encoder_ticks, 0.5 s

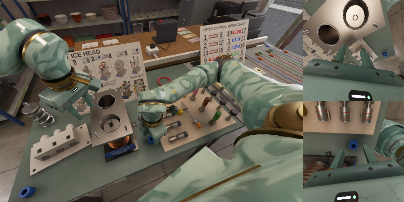R joints 79 45 -91 137 -147 109 144, 320 -152 59, 0 0 -100, -100 -6 0, 57. L joints 113 16 -97 99 -114 104 -97, 460 23 205, 6 2 -100, -55 83 -1, 43. Torso joints 291. Base. Camera 150 -41 516, 54 -35 -76, -54 -84 0
2945,2560,1008,3609,379,3290,3683,57,3329,2226,948,3173,752,3232,946,43,291,0,0,2048

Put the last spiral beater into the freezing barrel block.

2946,2560,1008,3609,379,3290,3683,57,3345,2303,875,3054,733,3193,763,43,291,0,0,2048
